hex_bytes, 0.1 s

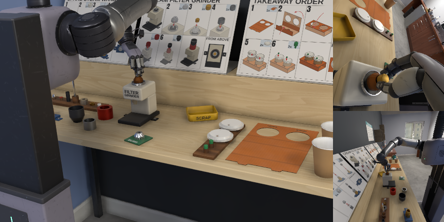R -127 426 1561, 0 100 1, 48 1 -88, 11, tips 13 27 104, 20 51 105, 5 51 105, -8 36 47. Base. Camera 603, -2 35 94, 100 5 0

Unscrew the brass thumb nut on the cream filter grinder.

7FB7FF7FE7F580655CFFF800800800800800800800800800800800800800800800
